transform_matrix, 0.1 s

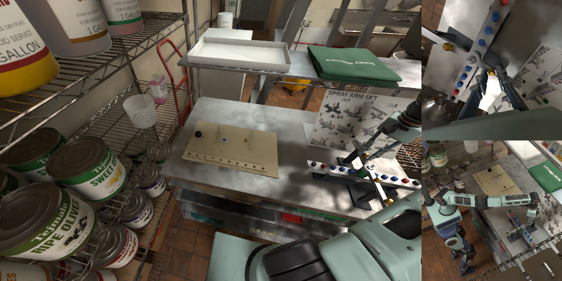R 549 -408 142, 0 1 -100, 68 73 1, 25. Base. Camera -4 154 679, 65 16 -75, 24 -97 0
matrix: -0.732 0.682 0.004 0.549 0.682 0.732 0.006 -0.408 0.001 0.007 -1.000 0.142; gripper: 0.025
base: 0.000 0.000 0.000

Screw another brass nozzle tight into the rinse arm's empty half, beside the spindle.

matrix: -0.731 0.682 0.004 0.549 0.682 0.731 0.006 -0.407 0.001 0.007 -1.000 0.142; gripper: 0.001
